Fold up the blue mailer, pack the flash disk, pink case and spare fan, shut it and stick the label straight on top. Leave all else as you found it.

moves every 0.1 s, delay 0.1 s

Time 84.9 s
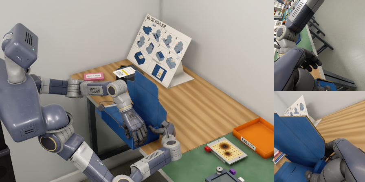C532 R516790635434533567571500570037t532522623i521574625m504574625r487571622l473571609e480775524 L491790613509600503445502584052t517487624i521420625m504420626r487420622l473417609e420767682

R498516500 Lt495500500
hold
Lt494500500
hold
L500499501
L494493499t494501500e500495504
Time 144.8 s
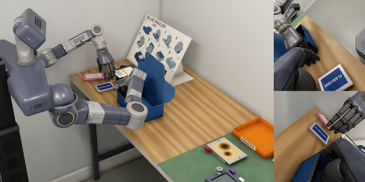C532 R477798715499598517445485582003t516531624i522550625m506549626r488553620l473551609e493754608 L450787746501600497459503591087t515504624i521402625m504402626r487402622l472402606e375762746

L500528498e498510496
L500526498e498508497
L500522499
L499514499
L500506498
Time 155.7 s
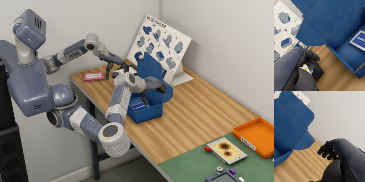C532 R512752643524594525565466568068t515505624i521588625m504588625r487589622l473590609e476726535 L467776732503600501408503462089t515505624i521402626m504401625r487401622l472401605e378768743

L482500523500474500500e494497502
L481501523500474501500
L481501524500474501500
L481500523500474500500
L481500523501474500500
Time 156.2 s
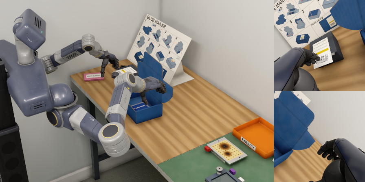C532 R512752643524594525565466568068t515505624i521588625m504588625r487589622l473590609e476726535 L457777745502600502438503421089t515505624i521402626m504401625r487401622l472401605e376768743

L482501523501474501500e502496502
L482502523500474501500e502495502
L481503524500474500500e501498501
L477510529500475500500e494504499
L472518535500477500500e486508497
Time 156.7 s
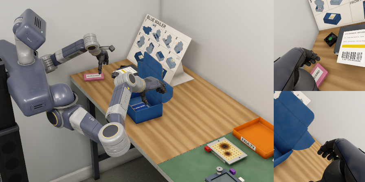C532 R512752643524594525565466568068t515505624i521588625m504588625r487589622l473590609e476726535 L447778758501600503484503401089t515505624i521402626m504401625r487401622l472401605e375767743

L469524540500478500500e481511495
L470526537500481500500e483511495
L482516521501489500500
L494504506
hold
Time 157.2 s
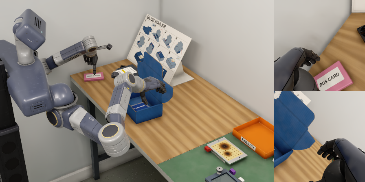C532 R512752644524594525565466568068t515505624i521588625m504588625r487589622l473590609e476726535 L434789775500600503516503401089t515505624i521402626m504401625r487401622l472401605e367772741

hold
hold
hold
L500499499
hold
hold
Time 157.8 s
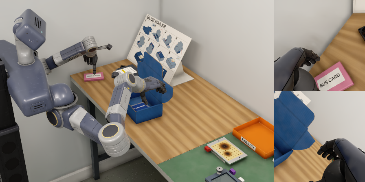C532 R512752643524594525565466568068t515505624i521588625m504588625r487589622l473590609e476726535 L434789775500600503516503401089t515505624i521402626m504401625r487401622l472401605e367772742

L500502499
L500515498
L499527497
L499528498500500500500
L499523499
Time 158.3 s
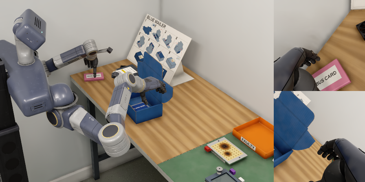C532 R512752643524594525565466568068t515505624i521588625m504588625r487589622l473590609e476726535 L434797774500600503515503401089t515505624i521402626m504401625r487401622l472401605e366777738

L499515500
L499507499
L499502499
hold
hold
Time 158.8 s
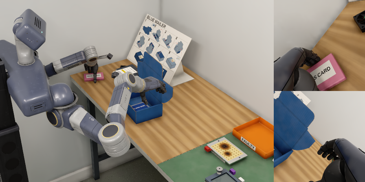C532 R512752643524594525565466568068t515505624i521588625m504588625r487589622l473590609e476726535 L434802774500600503516503401088t515505624i521402626m504401625r487401622l472401605e365779737

Lt500491500i500507500m500508500r500508500l500502501
Lt500487500i500511500m500512500r500511500l500505503
Li500510500m500512500r500511500l500505503
Lt500494501i500499500m500501500r500505500l501508503
Lt501489501i500502500m500501500r500504500l500508502
Lt501482500i500506500m500503500
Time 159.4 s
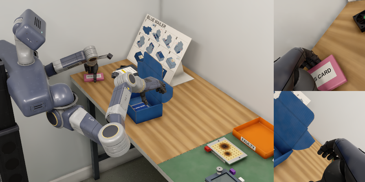C532 R512752643524594525565466568068t515505624i521588625m504588625r487589622l473590609e476726535 L434802774500600502515502401072t515497624i521410626m504411625r487412622l473409608e365779737

Lt501479499i500509500m500505499r500502500
L499501501r500502500l500501500
Lt501481499i500508500l500501500
Lm500505500
Ll500501500
Lt500481499
L499498501
L499492501e501493504
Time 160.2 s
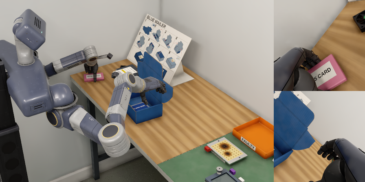C532 R512752643524594525565466568068t515505624i521588625m504588625r487589622l473590609e476726535 L434802774500600502515502401067t515495624i521412626m504412625r487412622l472415609e365779737

L500479499e505487509
L502463495e511481512
L510460487500505500500
L520471477500514500500
L527482468500521500500
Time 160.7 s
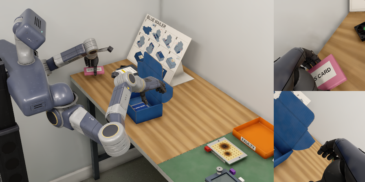C532 R512752643524594525565466568068t515505624i521588625m504588625r487589622l473590609e476726535 L438788770500600503510503401067t515494624i521412626m504412625r487412622l472415609e370771742

L532487464500523500500e517493503
L533489462500522500500e520492503
L533490461500522500500e522492501
L534489461500523500500e523492500
L533489462500523500500e523492499
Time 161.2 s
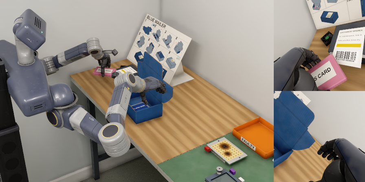C532 R512752643524594525565466568068t515505624i521588625m504588625r487589622l473590609e476726535 L456781750501600503467503406067t515494624i521412626m504412625r487412622l472415609e382767742

L533489462500522499500e524492497
L533489462499522499500e525491496
L533490461499521500500e527491495
L531492460500520500500e527492493
L530496459500517499500e527493491
